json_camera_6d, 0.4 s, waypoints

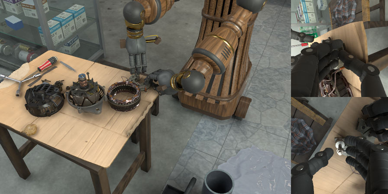R -35 -119 1138, 2 74 67, 20 66 -73, 23, tips 0 -21 145, 23 19 146, 0 20 147, -23 19 146. L 29 -55 1115, -54 -2 84, 36 90 26, 0, tips 0 7 144, 23 -3 146, 0 -7 147, -23 -7 147. Camera 1242, -2 -73 -68
{"right": {"position": [-0.035, -0.119, 1.138], "rotation": [0.979, -0.149, 0.137, 0.201, 0.657, -0.727], "gripper": 0.023, "thumb": [0.000, -0.021, 0.145], "index": [0.023, 0.019, 0.146], "middle": [0.000, 0.020, 0.147], "ring": [-0.023, 0.019, 0.146]}, "left": {"position": [0.029, -0.055, 1.115], "rotation": [0.763, -0.440, 0.473, 0.360, 0.897, 0.255], "gripper": 0.000, "thumb": [0.000, 0.007, 0.144], "index": [0.023, -0.003, 0.146], "middle": [0.000, -0.007, 0.147], "ring": [-0.023, -0.007, 0.147]}}

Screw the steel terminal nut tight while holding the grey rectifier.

{"right": {"position": [-0.037, -0.118, 1.137], "rotation": [0.532, -0.579, 0.617, 0.846, 0.348, -0.403], "gripper": 0.022, "thumb": [0.000, -0.020, 0.144], "index": [0.023, 0.018, 0.147], "middle": [0.000, 0.019, 0.147], "ring": [-0.023, 0.018, 0.146]}, "left": {"position": [0.029, -0.054, 1.116], "rotation": [0.763, -0.443, 0.471, 0.363, 0.896, 0.255], "gripper": 0.000, "thumb": [0.000, 0.004, 0.142], "index": [0.023, -0.004, 0.146], "middle": [0.000, -0.003, 0.145], "ring": [-0.023, -0.003, 0.145]}}
